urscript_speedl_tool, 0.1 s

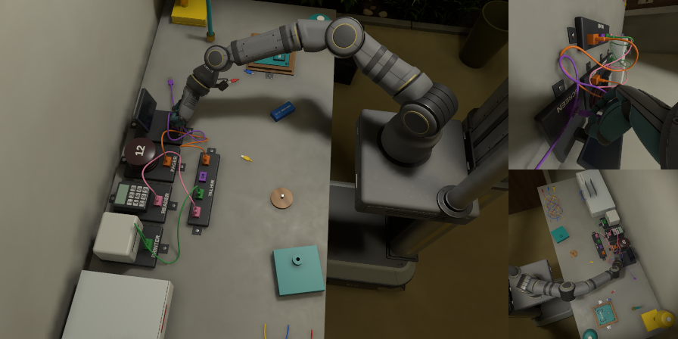R -189 991 642, -70 71 10, -11 2 -99, 0, tips 13 34 89, 16 45 91, 6 38 52. Base. Camera 1047, 4 90 44, 100 -4 0

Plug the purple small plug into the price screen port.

speedl(in_tool([0.000, 0.000, 0.000, 0.00, 0.00, 0.00]), a=5)
rq_move(255)
set_thumb([0.000, 0.000, 0.000])
set_index([0.000, 0.000, 0.000])
set_middle([0.000, 0.000, 0.000])
set_base([0.000, 0.000, 0.00])
